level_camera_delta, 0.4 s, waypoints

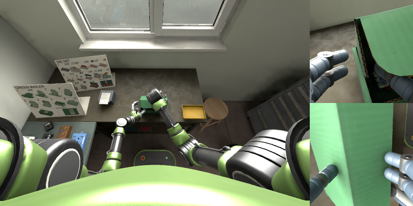R -3 782 421, 0 100 6, -1 6 -100, 60, tips 0 -39 145, 12 38 147, -12 38 146. L -122 830 425, 17 26 95, 94 25 -23, 34, tips 0 26 145, 12 -25 147, -12 -25 147. Base. Head 0 62. Camera 1688, 0 88 47, 100 0 0

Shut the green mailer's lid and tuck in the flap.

R500502500504500500499t500500500i500500500m500500500 L498500465500500500501t500500500i500501500m500501499 B500500500
